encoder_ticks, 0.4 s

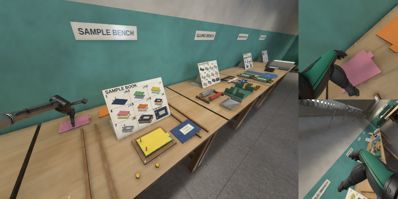R joints 45 78 66 144 81 -104 123, 202 -319 1459, 90 44 8, 41 -89 20, 96, tips 15 -12 123, 21 106 124, 4 106 125, -13 107 122, -28 104 102. L joints 92 40 -109 46 69 -46 49, 691 445 865, -3 11 -99, -88 -47 -2, 96, tips 15 20 119, 21 -113 120, 4 -114 122, -13 -114 117, -28 -111 97. Torso joints 262. Base. Camera 139 -9 1337, 85 -9 -53, -10 -100 1
2562,2932,2796,3684,2973,865,3445,96,15,-12,123,21,106,124,4,106,125,-13,107,122,-28,104,102,3092,2499,806,2571,2828,1521,2610,96,15,20,119,21,-113,120,4,-114,122,-13,-114,117,-28,-111,97,262,0,0,2048

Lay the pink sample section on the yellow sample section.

2562,2933,2796,3684,2973,865,3445,96,15,-12,123,21,106,124,4,106,125,-13,107,122,-28,104,102,3074,2487,812,2545,2834,1538,2595,96,15,20,119,21,-113,120,4,-114,122,-13,-114,117,-28,-112,97,262,0,0,2048
